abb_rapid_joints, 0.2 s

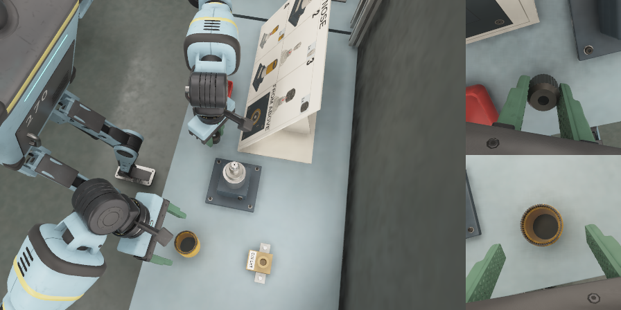R joints 97 52 -61 126 -117 95 62, 501 -224 88, 43 3 -90, 7 -100 0, 88. L joints 114 20 -86 95 -94 92 53, 498 47 37, 0 -1 -100, -37 -93 1, 30. Torso joints 386. Camera 653 -293 810, -11 37 -92, 95 30 0
T_ROB_R: MoveAbsJ [97.5,51.9,-61.5,125.9,-116.9,95.5,61.8], vmax, fine, tool0;
T_ROB_R: g_MoveTo 88.3;
T_ROB_L: MoveAbsJ [113.8,19.9,-86.1,95.4,-94.1,92.4,53.4], vmax, fine, tool0;
T_ROB_L: g_MoveTo 30.2;
Set_torso [386.3];

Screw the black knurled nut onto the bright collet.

T_ROB_R: MoveAbsJ [97.5,51.9,-61.5,125.9,-116.8,95.5,61.8], vmax, fine, tool0;
T_ROB_L: MoveAbsJ [118.7,18.0,-84.1,92.4,-89.6,95.7,60.6], vmax, fine, tool0;
T_ROB_L: g_MoveTo 0.0;
